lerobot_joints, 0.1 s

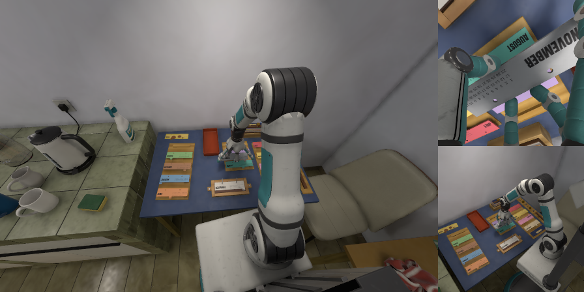R joints 7 27 118 0 35 2, 516 -52 106, 1 0 -100, 99 -16 1, 49, tips 0 -33 147, 95 -31 142, 19 27 146, -18 26 147, -100 -33 139. Torso joints 702. Base. Camera 17 168 844, 62 -16 -77, -24 -97 0
{"j1.pos": 6.6, "j2.pos": 26.6, "j3.pos": 118.5, "j4.pos": 0.2, "j5.pos": 34.5, "j6.pos": 2.3, "grip.pos": 31, "thumb_x.pos": 0.0, "thumb_y.pos": -32.5, "thumb_z.pos": 146.6, "index_x.pos": 95.4, "index_y.pos": -31.3, "index_z.pos": 141.6, "middle_x.pos": 19.3, "middle_y.pos": 26.9, "middle_z.pos": 146.2, "ring_x.pos": -18.5, "ring_y.pos": 26.3, "ring_z.pos": 146.6, "little_x.pos": -100.5, "little_y.pos": -32.7, "little_z.pos": 139.4, "t1.pos": 702.5, "forward.pos": 0.0, "left.pos": 0.0, "turn_left.pos": 0.0}

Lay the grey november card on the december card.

{"j1.pos": 4.9, "j2.pos": 21.6, "j3.pos": 127.1, "j4.pos": 1.2, "j5.pos": 31.4, "j6.pos": 2.6, "grip.pos": 22, "thumb_x.pos": 0.0, "thumb_y.pos": -26.6, "thumb_z.pos": 144.2, "index_x.pos": 95.0, "index_y.pos": -31.3, "index_z.pos": 141.8, "middle_x.pos": 17.3, "middle_y.pos": 23.1, "middle_z.pos": 145.3, "ring_x.pos": -17.1, "ring_y.pos": 21.6, "ring_z.pos": 145.0, "little_x.pos": -100.5, "little_y.pos": -32.3, "little_z.pos": 139.5, "t1.pos": 702.5, "forward.pos": 0.0, "left.pos": 0.0, "turn_left.pos": 0.0}
